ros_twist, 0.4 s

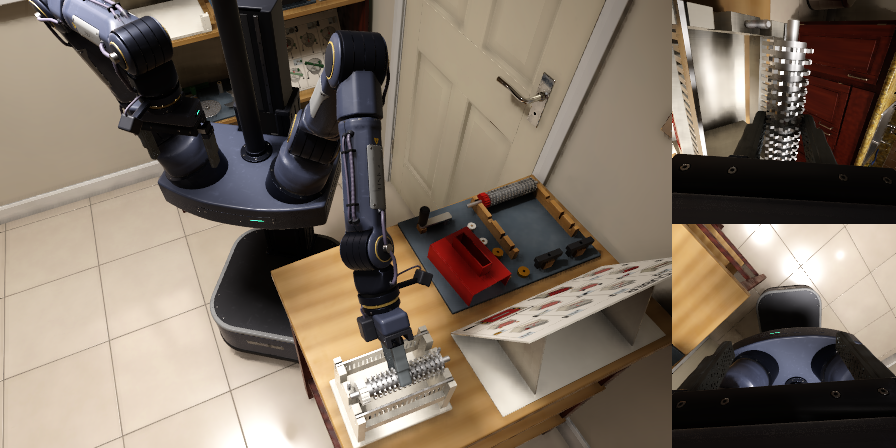R 309 18 368, 0 0 -100, 0 -100 0, 110. L 565 467 176, 59 37 -72, 61 39 69, 37. Base. Camera 875 444 969, -60 -15 -79, -21 98 -3

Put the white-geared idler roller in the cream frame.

right_twist: {linear: {x: -0.001, y: 0.000, z: 0.000}, angular: {x: 0.00, y: 0.00, z: 0.00}}
right_gripper: {position: 0.110}
left_twist: {linear: {x: -0.001, y: 0.000, z: -0.019}, angular: {x: 0.00, y: 0.00, z: 0.00}}
left_gripper: {position: 0.001}
cmd_vel: {linear: {x: 0.000, y: 0.000}, angular: {z: 0.000}}
